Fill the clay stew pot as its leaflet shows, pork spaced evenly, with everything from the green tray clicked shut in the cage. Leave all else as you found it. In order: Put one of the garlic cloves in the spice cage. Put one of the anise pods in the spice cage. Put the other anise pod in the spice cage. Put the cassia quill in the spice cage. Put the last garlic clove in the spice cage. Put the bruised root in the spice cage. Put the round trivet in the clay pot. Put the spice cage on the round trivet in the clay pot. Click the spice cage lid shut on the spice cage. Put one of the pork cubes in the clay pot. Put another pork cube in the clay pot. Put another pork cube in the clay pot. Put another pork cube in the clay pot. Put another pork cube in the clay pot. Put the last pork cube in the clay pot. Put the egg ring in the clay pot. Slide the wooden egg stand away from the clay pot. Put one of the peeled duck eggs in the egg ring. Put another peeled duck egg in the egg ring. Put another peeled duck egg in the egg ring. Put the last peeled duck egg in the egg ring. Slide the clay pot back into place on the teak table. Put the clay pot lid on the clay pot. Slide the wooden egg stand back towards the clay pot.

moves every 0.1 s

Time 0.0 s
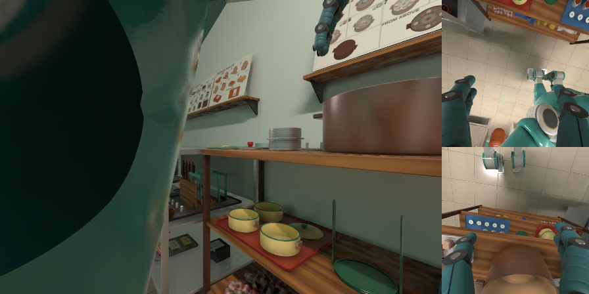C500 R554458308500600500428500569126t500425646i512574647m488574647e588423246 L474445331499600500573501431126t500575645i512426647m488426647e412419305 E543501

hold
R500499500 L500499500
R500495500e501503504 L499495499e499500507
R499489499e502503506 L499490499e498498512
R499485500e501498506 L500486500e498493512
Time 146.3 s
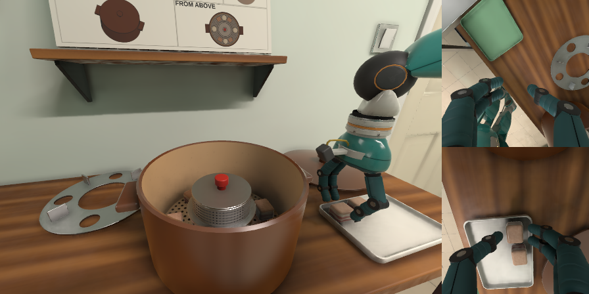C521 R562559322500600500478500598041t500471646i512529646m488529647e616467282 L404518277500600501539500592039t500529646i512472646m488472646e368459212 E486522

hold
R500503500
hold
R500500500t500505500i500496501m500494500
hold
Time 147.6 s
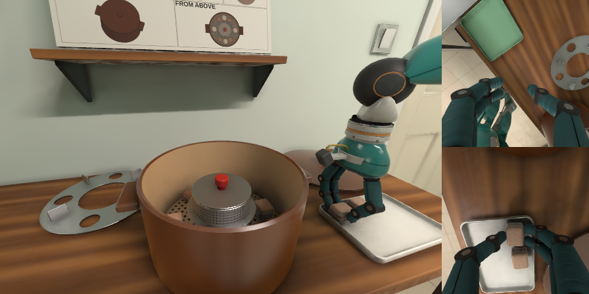C521 R562560322500600500478500598026t500478645i512521646m488520647e616468283 L404518277500600501539500592039t500529646i512472646m488472646e368459212 E486522

hold
hold
R500488500t500507498
R499475500499501500500
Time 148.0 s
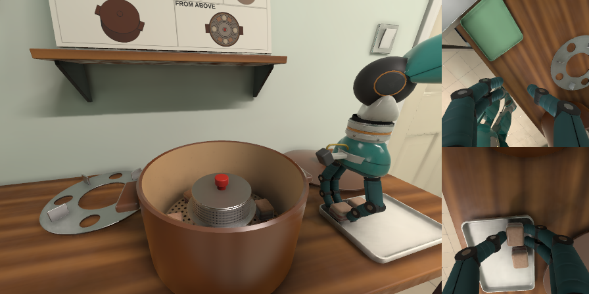C521 R562558321500600500478500598025t500478645i512521647m488520647e616467282 L404518277500600500539500592039t500529646i512472646m488472646e368459212 E486522

R496464500500505500500e502481496
R492458498500509500500e500479497
R482451496500515500500
R471449494499521500500
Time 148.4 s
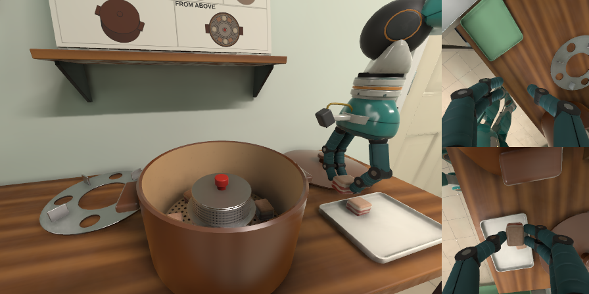C521 R558540321500600500492500600025t500478645i512521647m488520647e616459281 L404518277500600501539500592039t500529646i512472646m488472646e368459212 E486522

R462451492499525499500
R456456490500526499500
R449468487500527500500e469487520
R445482484500528500500e462490523
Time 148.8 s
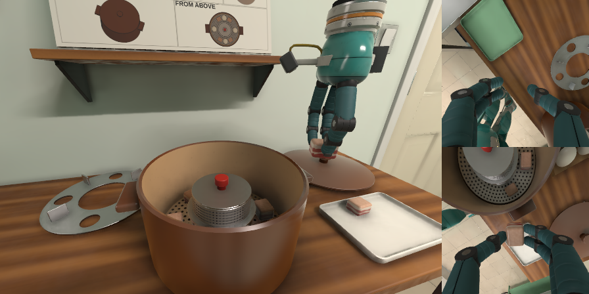C521 R539522317500600500529500596025t500478645i512521647m488520647e607452287 L404518277500600500539500592039t500529646i512472646m488472646e368459212 E486522

R446500480499527500500e459498523
R451515477500525500500
R465527475500521500500
R479533475500517500500
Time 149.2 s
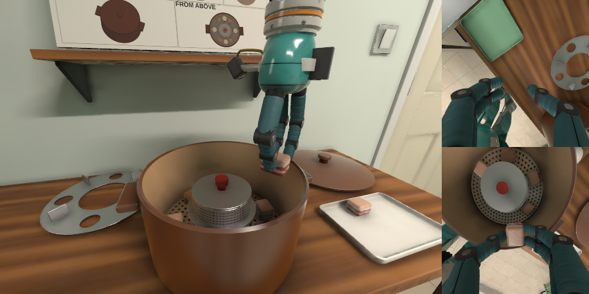C521 R520525309501600500559499581025t500478645i512521647m488520647e590454296 L404518277500600501539500592039t500529646i512472646m488472646e368459212 E486522

R490531479500513501500
R495528485500509501500
R498531492500505500500
R499535497
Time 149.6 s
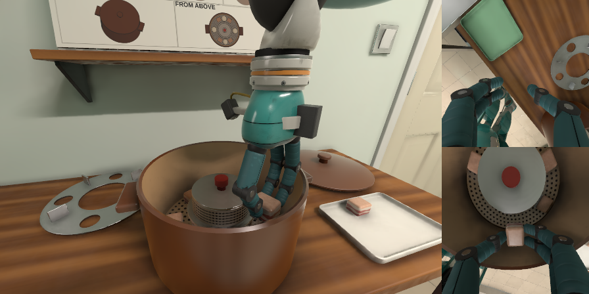C521 R515540301501600500572499569025t500478645i512521647m488520647e586461299 L404518277500600501539499592039t500529646i512472646m488472646e368459212 E486522

R500536499e495518503
R500533500500500501500e496517502
R500527500e497515502
R500520500
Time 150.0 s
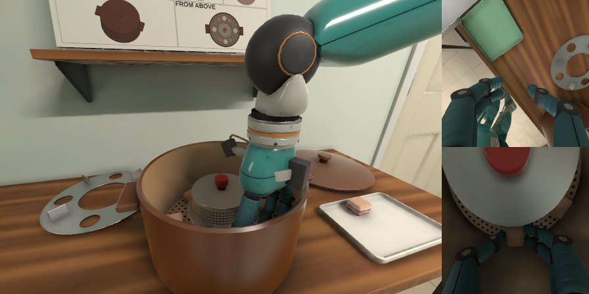C521 R515554300500600500572500569025t500478645i512521647m488520647e584469300 L404518277500600501539500592039t500529646i512472646m488472646e368459212 E486522

R500510500
hold
hold
hold
Rt500503499i500497499m500497499
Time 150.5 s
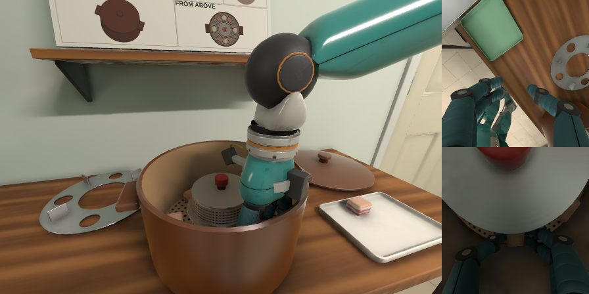C521 R515557300500600500572500569025t500478645i512521647m488520647e584470300 L404518277500600501539499592039t500529646i512472646m488472646e368459212 E486522

Rt500501500i500499500m500499500
Rt500498500i500502500m500502500
Rt500497500i500503500m500503500
Rt500496500i500504500m500504500
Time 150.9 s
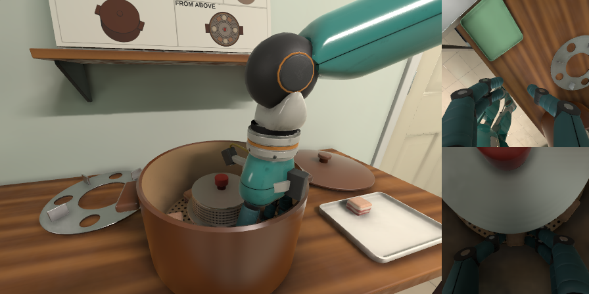C521 R515557300500600500572500569030t500476646i512522647m488522647e584470300 L404518277500600501539499592039t500529646i512472646m488472646e368459212 E486522

Ri500504500
Rm500503500
hold
R500492500
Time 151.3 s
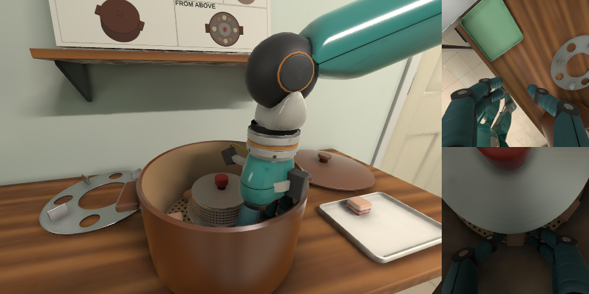C521 R515557300500600500572500569036t500473646i512526647m488526647e584470300 L404518277500600501539500592039t500529646i512472646m488472646e368459212 E486522

R500477500
R500462501t500494500i500505500m500505500
R501451500
R503444502e509466493
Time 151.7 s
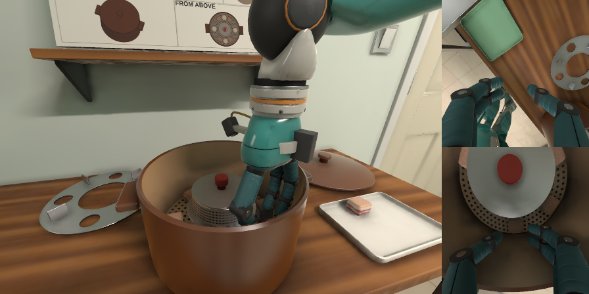C521 R515542301500600500572500569044t500469646i512530647m488529647e587462299 L404518277500600501539499592039t500529646i512472646m488472646e368459212 E486522

R508442505
R516450510501501500500
R526465516502504500500
R537483521504507501500
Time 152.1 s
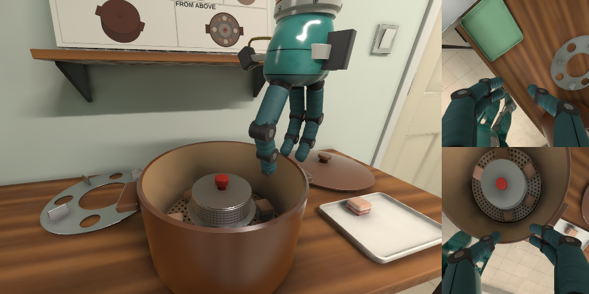C521 R522521305499600502574499567047t500467646i512531647m488531647e595451294 L404518277500600500539500592039t500529646i512472646m488472646e368459212 E486522

R547499525507510502500
R553513523509513504500
R555524518510515505500e546504465
R554531513510516505500
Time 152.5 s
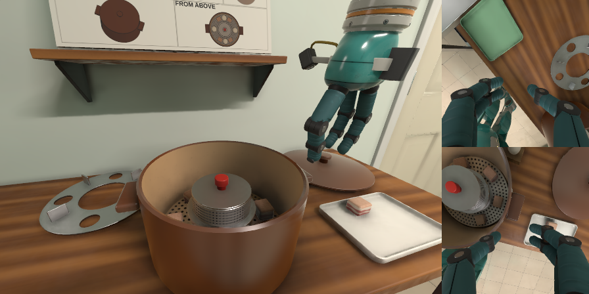C521 R544525314496599515585496552047t500467646i512531647m488531647e615451280 L404518277500600501539499592039t500529646i512472646m488472646e368459212 E486522

R553534510510516506500
R552534510510514506500
R550533511509512506500
R542527511507510505500
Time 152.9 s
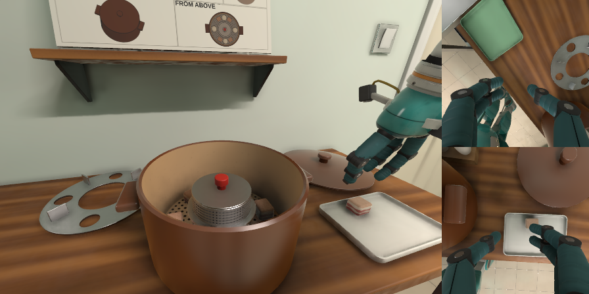C521 R566540319492595530595498532047t500467646i512531647m488531647e628454265 L404518277500600501539499592039t500529646i512472646m488472646e368459212 E486522

R531520509504507503500
R518512506502504502500
R508505503
R502501500501500500500
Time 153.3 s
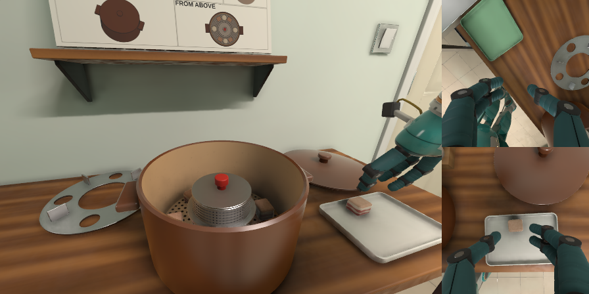C521 R576546322490594534597500526047t500467646i512531647m488531647e631455260 L404518277500600501539499592039t500529646i512472646m488472646e368459212 E486522

hold
hold
R498511503500498500500
R497522506500496500500
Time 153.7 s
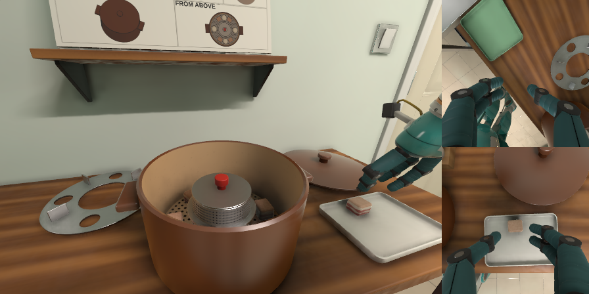C521 R576546322490593535596500526047t500467646i512531647m488531647e631455261 L404518277500600501539499592039t500529646i512472646m488472646e368459212 E486522

R497528506
R498526506
R499521505e493509512
R499515504
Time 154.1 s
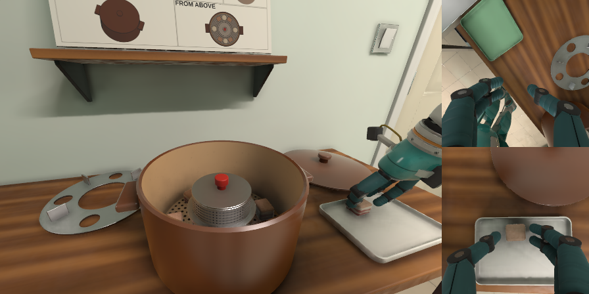C521 R575558324489593534596500529047t500467646i512531647m488531647e628461267 L404518277500600501539500592039t500529646i512472646m488472646e368459212 E486522

R499507502
hold
hold
Rt500505500i500495500m500495500
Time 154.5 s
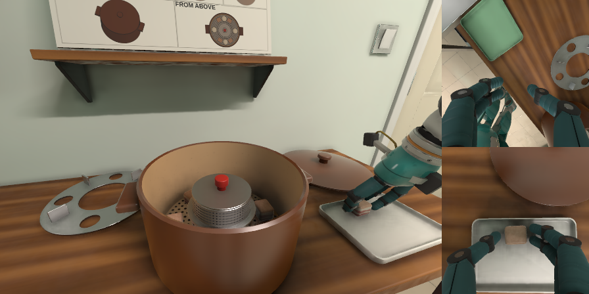C521 R574560325489593534596500529047t500467646i512531647m488531647e628462268 L404518277500600500539500592039t500529646i512472646m488472646e368460212 E486522

R500500500i500494500m500494500
Rt500505500i500494500m500494500
Rt500506500i500494500m500494500
Rt500505500i500494500m500494500
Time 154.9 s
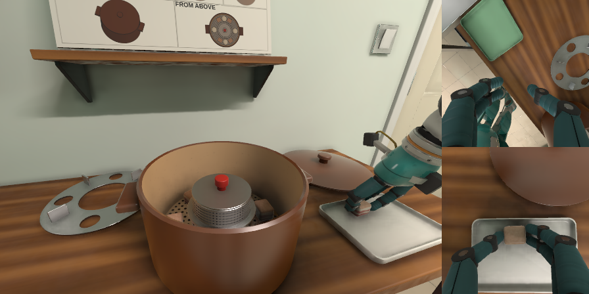C521 R574560325489593534596500529034t500474646i512524647m488524647e628462268 L404518277500600501539500592039t500529646i512472646m488472646e368460212 E486522

Rt500501500i500498500m500497500
Rt500504499i500497499m500497499
Rt500507498i500495498m500495498
Rt500508498
Rt500509497i500494498m500494498
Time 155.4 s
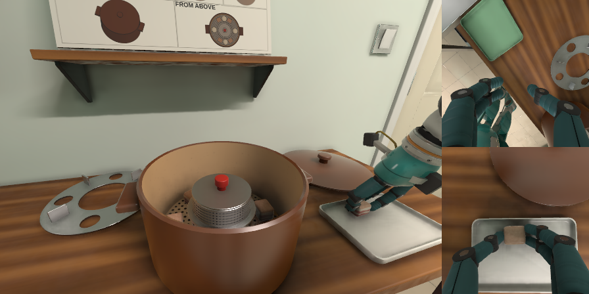C521 R574560325489593534596500529032t500474646i512523647m488523647e628462268 L404518277500600501539500592039t500529646i512472646m488472646e368460212 E486522

Rt500508498
hold
hold
R500489500
R500479500
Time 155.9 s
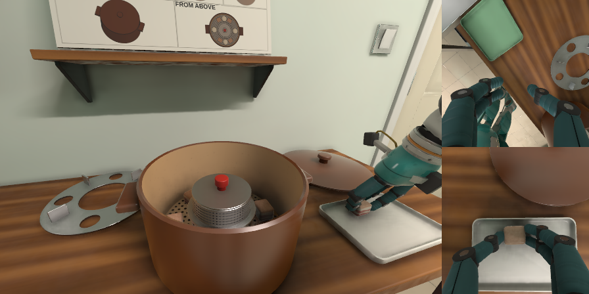C521 R574559325489593534596500529031t500475646i512523646m488523647e628461267 L404518277500600500539500592039t500529646i512472646m488472646e368459212 E486522

R498476500500498499500
R495478499499495498500
R484473495497485495500
R472466490496474491500
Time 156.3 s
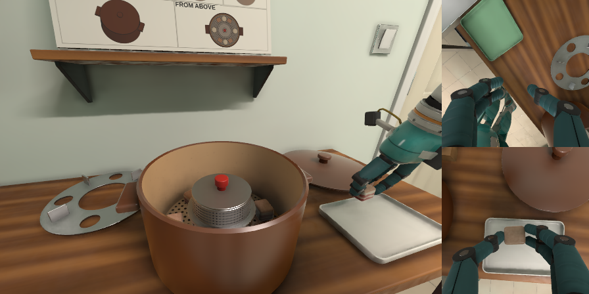C521 R571548324489594532592497539031t500475646i512523646m488523647e628457266 L404518277500600501539500592039t500529646i512472646m488472646e368460212 E486522

R464461487494465489500
R461461485493460489500
R460465485493458491500
R461469485492457492500e477489524
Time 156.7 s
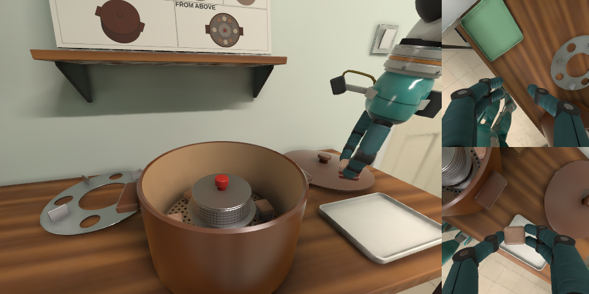C521 R555532318490598517555491583031t500475646i512523646m488522647e623453273 L404518277500600500539500592039t500529646i512472646m488472646e368460212 E486522

R462473486492457493500
R461476485492457495500
R459481485492457498500
R458487484492456500500
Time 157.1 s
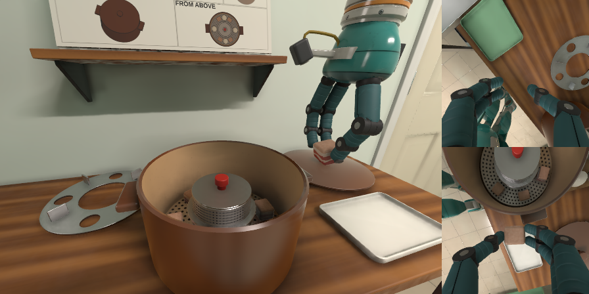C521 R538521311493600500494500600031t500475646i512523646m488523647e610450284 L404518277500600501539499592039t500529646i512472646m488472646e368459212 E486522

R457494484492456502500e463503526
R455500484492457503500e460507525
R454508484491457505500e458514525
R455516484491458507500e457520522
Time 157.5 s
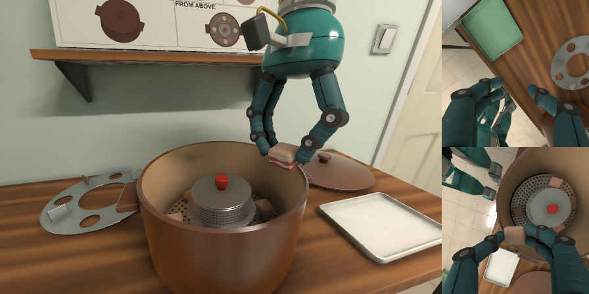C521 R519521304494598483434509575031t500475646i512523646m488523647e593453295 L404518277500600501539499592039t500529646i512472646m488472646e368459212 E486522

R457524486491461508500
R459525488493464509500
R465527489494470508500
R471524491495477508500
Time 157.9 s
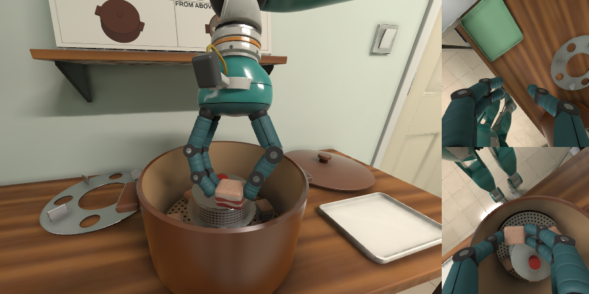C521 R501532298496595469405506530031t500475646i512523646m488523647e576465302 L404518277500600500539500592039t500529646i512472646m488472646e368459212 E486522

R479520494496483506500
R486519496498488504500
R493524498499494503500
R498531499e496516500
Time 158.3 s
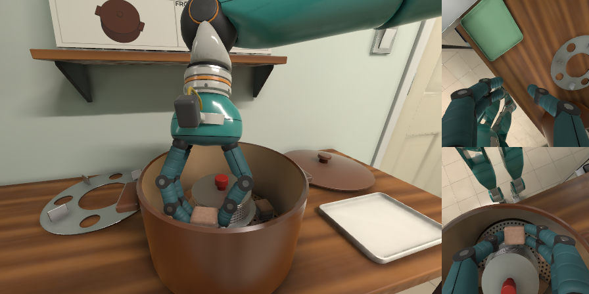C521 R494541296496593464401500511031t500475646i512523646m488523647e569474303 L404518277500600501539499592039t500529646i512472646m488472646e368459212 E486522

R501534500e497516500
R500533500e496516499
R500527500
R500519501
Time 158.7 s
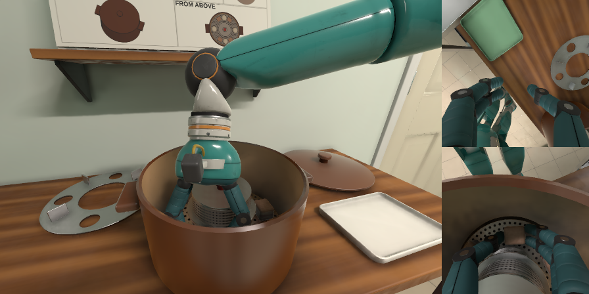C521 R495555296496593464401500511031t500475646i512523646m488523647e567480303 L404518277500600501539499592039t500529646i512472646m488472646e368459212 E486522

R500510500
hold
hold
Rt500506498i500496499m500496499 L503508511500492500500t500495500i500504500m500504500
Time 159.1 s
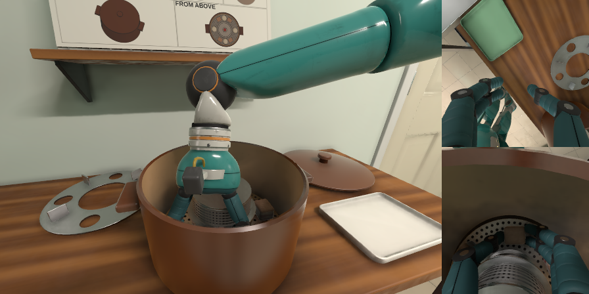C521 R494557296496593464401500511031t500475646i512523646m488522647e567482302 L404518277500600501539499592039t500529646i512472646m488472646e368459212 E486522

R500497500t500502500i500499500m500499500 L506517523500483500500
R500485500t500499500i500501500m500501500 L509524535499473500500t500495500i500504500m500504500
R500470501t500498500i500502500m500502500 L511528543500464500500t500495500i500504500m500504500e513519542
R500462500t500497500i500503500m500503500 L512529545500459500500i500504500m500504500e517518542
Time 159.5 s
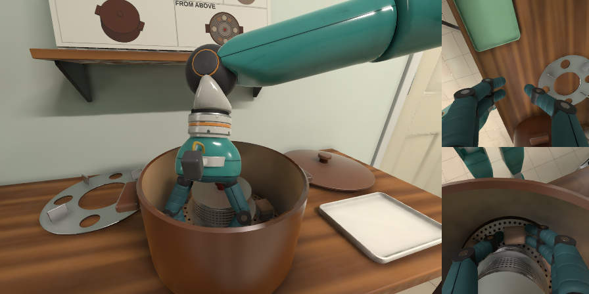C521 R495553296496593464401500511034t500473646i512524647m488524647e568478303 L406526288500600500510500600030t500523646i512476646m488476646e371467226 E486522

R501462500t500496500i500504500m500504500 L512527544500458500500i500504500m500504500
R506468502501501499500t500498500m500504500 L512525543501458500500t500494498i500504499m500504499
R514476504501502498500 L512527543501459500500t500499500i500502500m500502500
R528473508504506497500 L512527543501461500500t500501500
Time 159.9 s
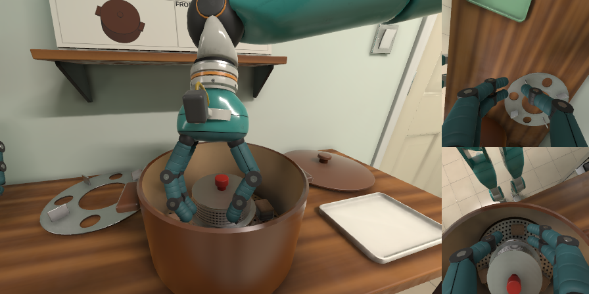C521 R497537297496594465401501513041t500470646i512528647m488528647e572470303 L412540310500600499443501583020t500518645i512481646m488481646e381475243 E486522

R542468513507510496500i500501500e541470492 L512526540501465500500
R552468515509513495500e548468486 L510521531500474500500
R556472514510514495500e551472480 L507515521500484500500
R558478514511515495500e552477475 L503506512501492500500
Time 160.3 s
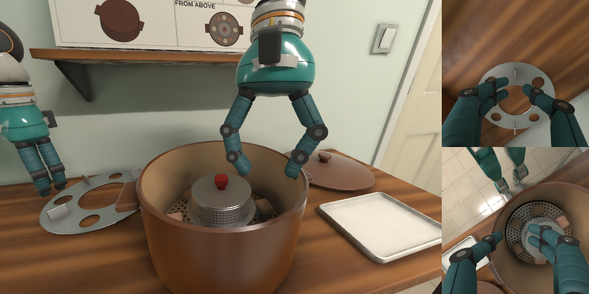C521 R518524303497598479405504531042t500470646i512529647m488529647e591458297 L416549323500600499416501554022t500520645i512481646m488481646e392481254 E486522

R561487514510516496500e550483471
R562494513510516496500e549487467
R563497513510514497500
R564499512508511498500
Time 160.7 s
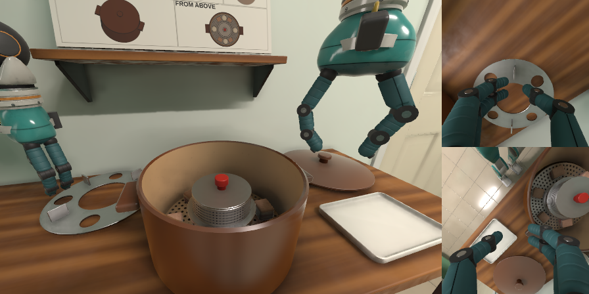C521 R545520309499600495415502553042t500470646i512529647m488529647e613451282 L417549324500600500415500552022t500520645i512481646m488481646e393481254 E486522

R563499512506508499500
R561498511503504499500
R556497509
R544497507
